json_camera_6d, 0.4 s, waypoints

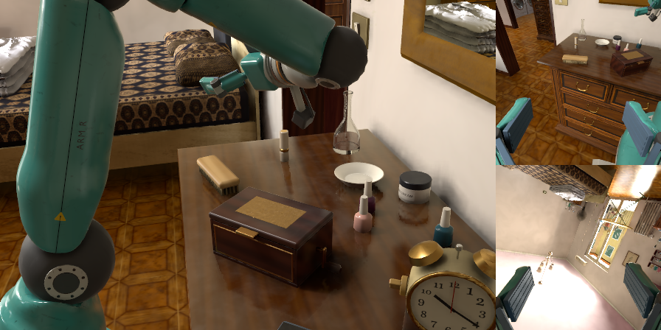R -29 -155 798, -58 -12 81, -66 64 -38, 96. L -545 -77 734, 82 0 57, 53 36 -77, 96. Camera 508, -5 -90 -42
{"right": {"position": [-0.029, -0.155, 0.798], "rotation": [0.473, 0.758, 0.450, -0.664, 0.642, -0.383], "gripper": 0.096}, "left": {"position": [-0.545, -0.077, 0.734], "rotation": [0.207, -0.933, -0.295, 0.527, 0.360, -0.770], "gripper": 0.096}}

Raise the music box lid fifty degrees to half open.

{"right": {"position": [-0.034, -0.111, 0.774], "rotation": [0.749, 0.559, 0.354, -0.364, 0.795, -0.486], "gripper": 0.096}, "left": {"position": [-0.545, -0.077, 0.734], "rotation": [0.207, -0.933, -0.295, 0.527, 0.360, -0.770], "gripper": 0.096}}
